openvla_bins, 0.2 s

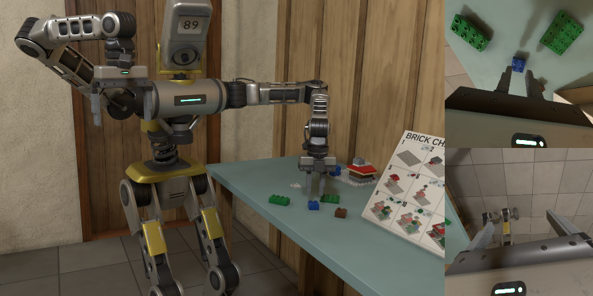R -231 -69 955, -1 97 23, -84 12 -53, 110. L 299 140 1325, -1 97 23, 100 1 -2, 29. Base. Camera 497, 1 -97 -23

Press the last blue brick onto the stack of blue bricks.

128 128 128 128 128 128 255 128 129 128 128 128 128 67 128 128 128
